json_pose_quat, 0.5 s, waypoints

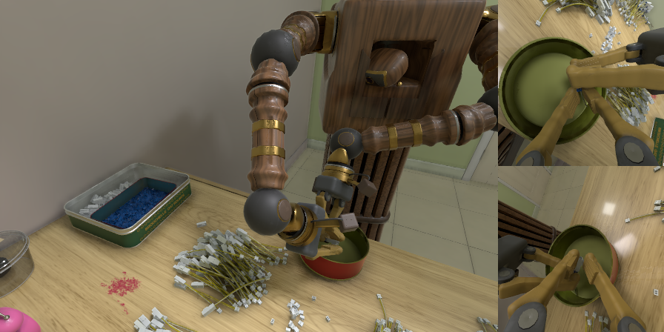R 498 -156 813, -43 62 -66, 74 -18 -65, 8. L 470 -177 802, 63 -21 -75, 51 -62 60, 7. Camera 887 -258 1204, -85 -15 -50, -17 99 -1
{"right": {"position": [0.498, -0.156, 0.813], "rotation": [0.412, -0.769, -0.489, 0.016], "gripper": 0.008}, "left": {"position": [0.470, -0.177, 0.802], "rotation": [0.235, 0.859, 0.370, 0.264], "gripper": 0.007}}

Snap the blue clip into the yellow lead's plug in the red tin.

{"right": {"rotation": [0.412, -0.769, -0.489, 0.017], "gripper": 0.000}, "left": {"position": [0.473, -0.174, 0.802], "gripper": 0.000}}
